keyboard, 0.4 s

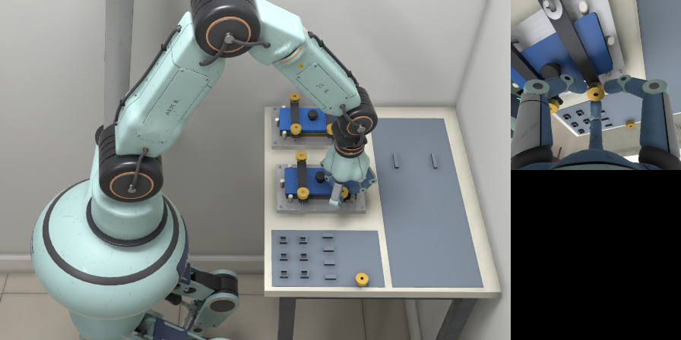R 181 1158 904, 0 100 0, 59 0 -81, 27, tips 0 -22 132, 19 11 131, -19 11 132. Base. Camera 1209, 0 77 64, 100 1 0

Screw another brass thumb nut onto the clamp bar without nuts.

> q48 z2 thumb 0 0 1 index 0 1 0
